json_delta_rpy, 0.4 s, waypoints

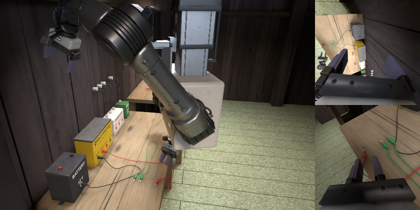R 67 -196 93, 62 62 -48, 71 -70 0, 28. L 486 31 734, 38 -18 -91, 79 -45 42, 94. Base. Camera 243 834 887, -12 -91 -39, -99 13 0

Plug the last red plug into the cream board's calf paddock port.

{"right": {"position": {"x": -6.6, "y": 15.0, "z": -23.0}, "rotation": {"roll": 0.1, "pitch": 0.2, "yaw": 2.6}}, "left": {"position": {"x": 0.2, "y": 0.2, "z": 0.2}}, "base": {"forward": 0.2, "left": -0.1, "turn_left": 0.0}}
